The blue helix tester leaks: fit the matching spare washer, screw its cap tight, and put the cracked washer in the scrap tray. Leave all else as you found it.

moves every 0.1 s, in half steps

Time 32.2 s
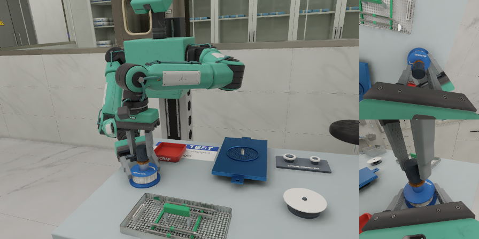C520 R469595418539537416410500457077e412602545 L472579417502600499405502530042e542535477

L498498504500484500486
L498498504498464499500
L498498504498432499500
L498498504498404499500
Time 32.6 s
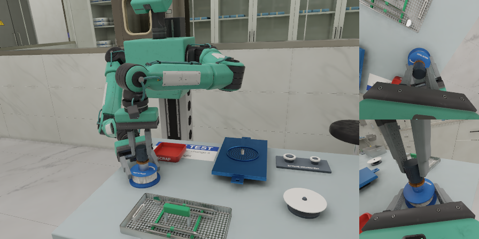C520 R469595418540537416410500457077e412602545 L472579417502600499400502496032e542536477

L498498504500388500495e494502500
L498498504498386499500
L498498504498386499500
L498498504498386499500
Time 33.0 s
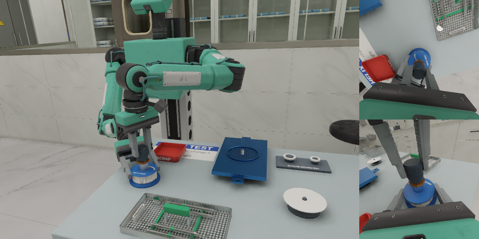C520 R469595418540537416410500457077e412602545 L473579417502600499435500424032e542537477

L498498504500386500500
L498498504500386500500e492502499
L498498504498386499500
L498498504498386499500
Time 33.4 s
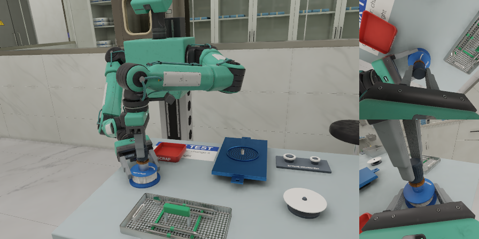C520 R469595418540537416410500457077e412602545 L473579418502600498511498401032e542538477

L499498502500386500500
L497498501500384500500
L499498502498384499500e490504498
L499498502498386499500
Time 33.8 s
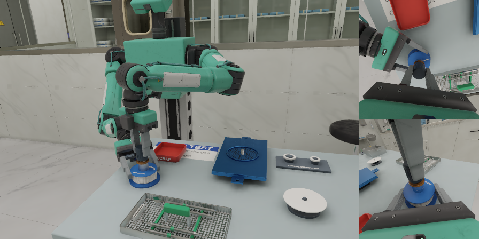C520 R469595418539537416409500458077e412602545 L472579418502600499581498441032e541540477

L499498502500386500500
L499498502500386500500e492504499
L499498502498386499500
L499498502499386497500
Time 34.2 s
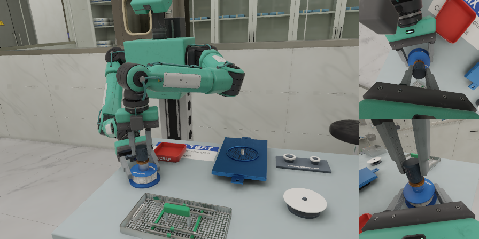C520 R469595418539538416409500458077e412602545 L472579418501600499598499519032e541541478

L499498502501386498500
L499498502498386499500
L501496503498386499500e494504500
L501494503500386500500
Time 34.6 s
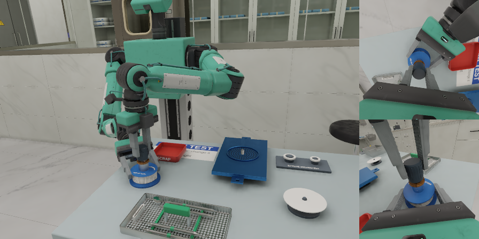C520 R469595418539538416410500457077e412602545 L472579418501600499561500579032e541543478

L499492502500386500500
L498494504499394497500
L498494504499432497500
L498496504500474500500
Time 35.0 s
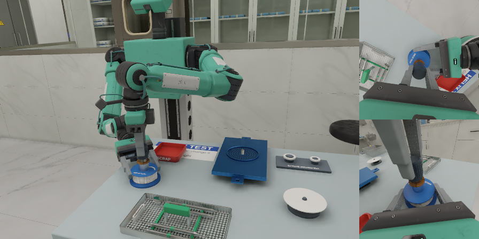C520 R469595418539538416410500457077e412602545 L472578418502600499495501600032e539544478

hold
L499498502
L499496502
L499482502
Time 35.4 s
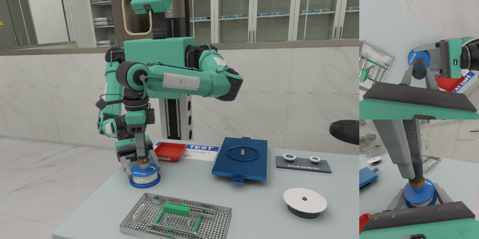C520 R469595418539538416410500457077e412602545 L473578418502600499495501600032e539544478

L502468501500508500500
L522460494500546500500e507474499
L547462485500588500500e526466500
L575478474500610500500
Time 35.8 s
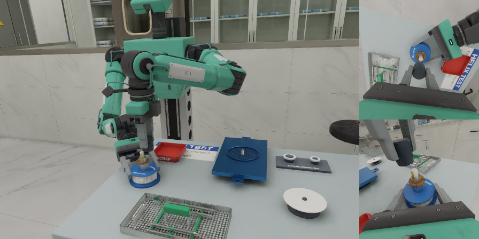C520 R469595418539538416410500457077e412601545 L479571415502600499536501593033e542539478

L592502466500616500500
L592530466500616500500
L576552473500614500500
L545578484500616500500e524524505
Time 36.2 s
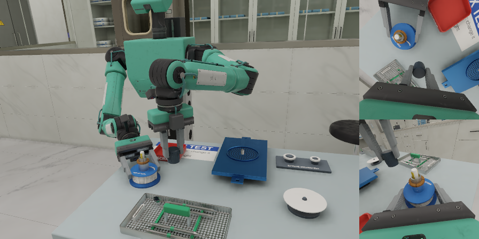C520 R469595418539538416409500457077e412602545 L497578408501600499593499537032e553541479

L517592494500616500500e509530504
L502584501500616500500e502530505
L498562504500608500500
L498536504500570500500
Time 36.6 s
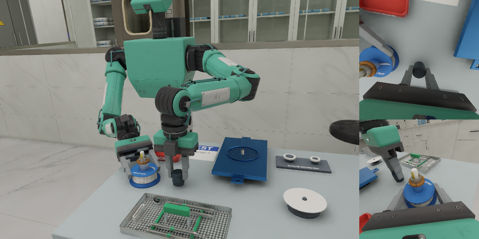C520 R469595418539538416410500457077e412602545 L498595408502600499592498460032e555546480

L498520504500528500516
L498508504
hold
hold
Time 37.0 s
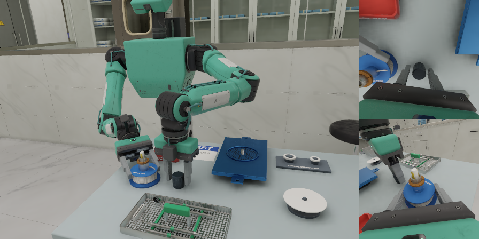C520 R469595418539538416410500457077e412602545 L498597408502600499589498455048e555547481

hold
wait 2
L499488502498542499500
L499474502500584500500
L499452502500602500500e495474496
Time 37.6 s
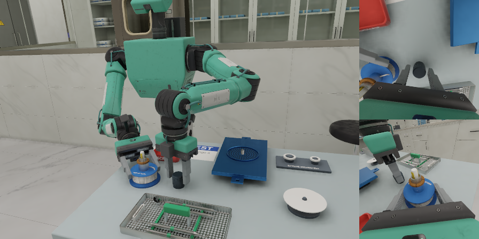C520 R469595418539538416410500457077e412602545 L498595408502600499573498432048e556546480

L505436504500604500500e502464496
L526432511500606500500e523464503
L551442519500606500500e544474509
L571466522500604500500e563486519
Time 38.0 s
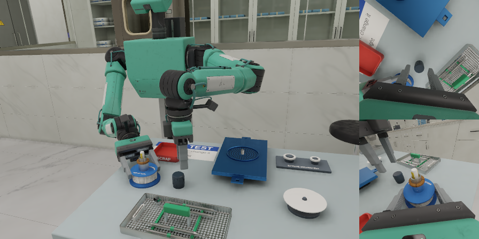C520 R469595418539538416410500457077e412602545 L503583410502600499506498400048e561539481

L581484524500604500503e570492524
L584496528501604498500
L584496528501604498500
L586498528501606498500
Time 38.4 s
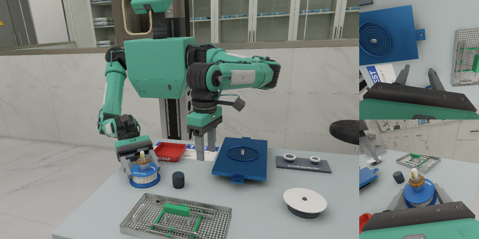C520 R469595418539538416410500457077e412602545 L518581414502600498444500417051e577538487

R498496504500500500518 L586496528500606500500
L584496528500604500500
L585496526499598497500e560494539
R499492502504502502500 L583496523488564497500e569494552
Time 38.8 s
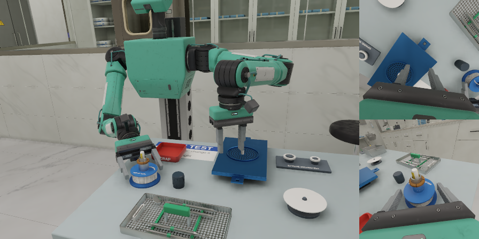C520 R469595418539538416410500457095e412602545 L538581420502600498401501486051e591538496

R497486503507504503500e492482482 L584496521475526498503e581494567
R498474504515506506500e485464468 L585496519466504499500
R497468503523508507500e481448456 L586494518464498498500
R497468501527510509500e488434450 L584492517466498499500
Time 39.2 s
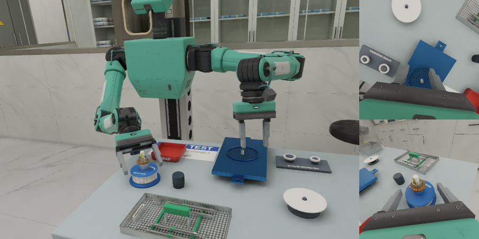C520 R469591418535547419408501461095e409595540 L556581424502597477400501497054e609537512

R498476499528512511500e493428449 L584496517465500501500
R499480497528510511500e498426452 L583500519465500501500
R500482500526510511469e501428455 L583506519466500499500
R497486501520508508500e503442467 L571518516466500499500
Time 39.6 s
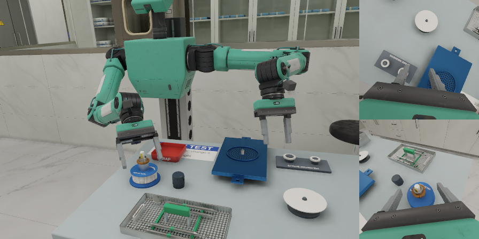C520 R469587417524565428405501468093e408581530 L574582428502588453400501497054e622535532

R497490501513504505460e502458479 L558526511465500501500
R499496502506502502460e502478490 L541522506465500501500
L525512502468500500500
L510504502478500500500
